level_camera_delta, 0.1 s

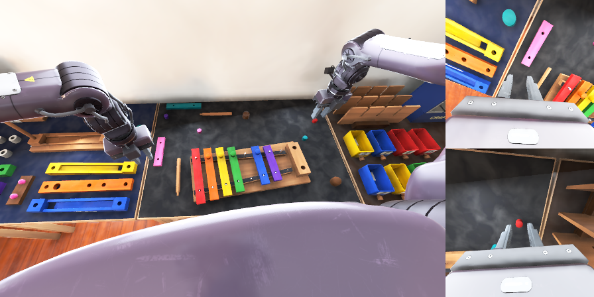R 397 559 477, 0 100 0, 98 0 20, 33. L -254 502 250, 0 100 0, 91 0 41, 30. Base. Camera 1364, 0 87 49, 100 0 0

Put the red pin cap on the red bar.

R499508498500500499500 L500500500 B500500500
